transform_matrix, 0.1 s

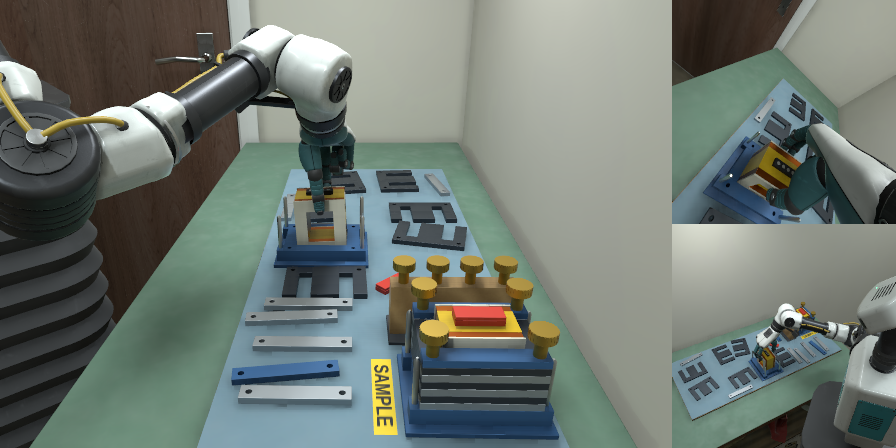R 422 -329 102, 4 -3 -100, 63 77 0, 50, tips 15 13 125, 23 78 125, 6 78 125, -11 43 56, -22 42 51. Base. Camera -22 -938 398, 56 72 -41, 79 -62 -1
matrix: -0.773 0.633 0.038 0.422 0.632 0.774 -0.030 -0.329 -0.049 0.001 -0.999 0.102; gripper: 0.050; thumb: 0.015 0.013 0.125; index: 0.023 0.078 0.125; middle: 0.006 0.078 0.125; ring: -0.011 0.043 0.056; little: -0.022 0.042 0.051
base: 0.000 0.000 0.000

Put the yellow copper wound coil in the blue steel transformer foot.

matrix: -0.774 0.633 0.026 0.424 0.632 0.774 -0.027 -0.329 -0.037 -0.004 -0.999 0.101; gripper: 0.035; thumb: 0.017 0.050 0.115; index: 0.022 0.060 0.121; middle: 0.006 0.059 0.119
